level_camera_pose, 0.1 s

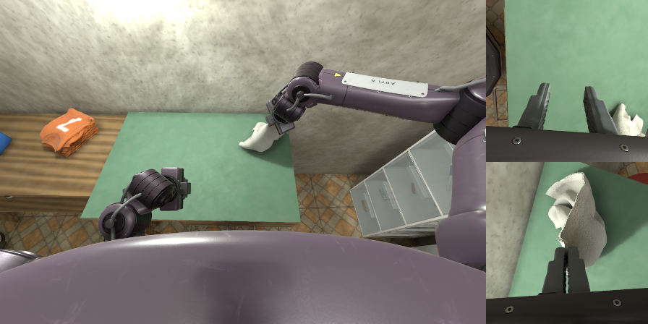R 119 512 468, 0 85 53, 41 49 -77, 3. L -191 548 216, -1 93 38, -2 -38 93, 38. Base. Head 0 60. Camera 759, 0 87 50, 100 0 0
R530628367500585553541549423003 L452637304499593538498462593038 B500500500 E500500

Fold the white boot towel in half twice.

R528622366500582558536554424000
